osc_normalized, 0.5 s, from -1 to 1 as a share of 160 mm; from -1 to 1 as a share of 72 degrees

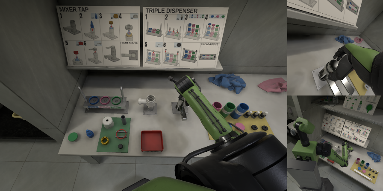R 458 -454 142, 10 2 -99, 21 -98 0, 58, tips 15 10 124, 24 83 125, 6 83 125, -10 40 66. Base. Head -25 53. Camera 117 -32 787, 55 -25 -80, -42 -91 0

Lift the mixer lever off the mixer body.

[0.002, -0.001, -0.005, 0.000, 0.000, 0.000, 0.32, -0.001, 0.083, 0.000, 0.000, -0.076, 0.000, 0.000, -0.072, -0.003, 0.000, 0.000, 0.000, 0.000, 0.000, 0.000, 0.000, 0.000]
